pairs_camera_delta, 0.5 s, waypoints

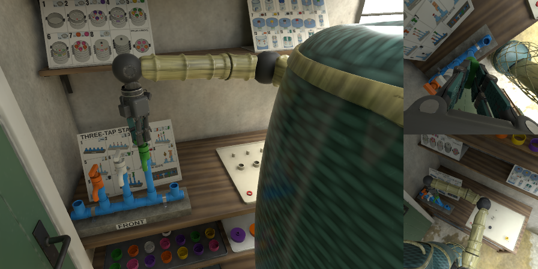R -208 10 767, 4 88 48, 76 28 -58, 14. Base. Camera 722, -4 -87 -48

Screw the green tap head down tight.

position x=+1 y=+7 z=+4 rotation rx=+1.2 ry=+25.0 rz=+14.0 grip=-14 | base forward=+0 left=+0 turn_left=+0.0
